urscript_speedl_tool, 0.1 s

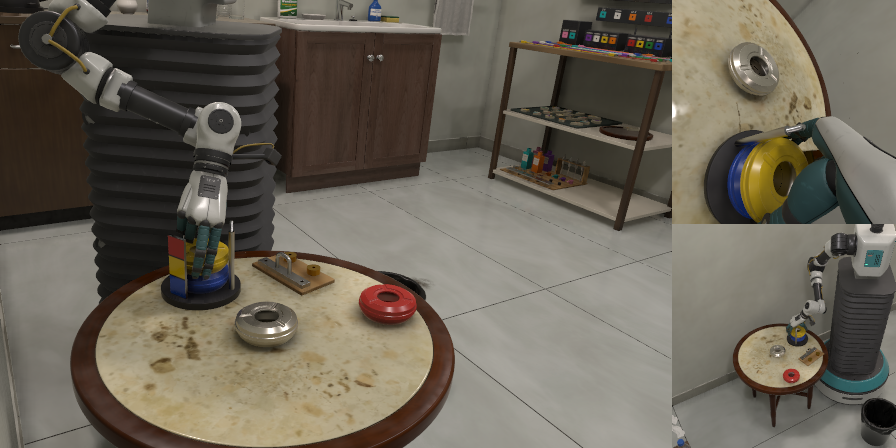R -204 447 925, -23 97 10, 15 14 -98, 96, tips 15 -11 123, 24 106 124, 6 105 126, -10 43 56, -22 42 51. Base. Camera 1030, 2 38 93, 100 -6 0

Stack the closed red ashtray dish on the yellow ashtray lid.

speedl(in_tool([-0.026, -0.023, -0.153, 0.00, 0.00, 0.00]), a=5)
rq_move(0)
set_thumb([0.000, 0.000, 0.000])
set_index([0.000, 0.000, 0.000])
set_middle([0.001, 0.016, 0.004])
set_ring([0.001, -0.012, 0.023])
set_little([-0.004, -0.010, 0.009])
set_base([0.000, 0.000, 0.00])
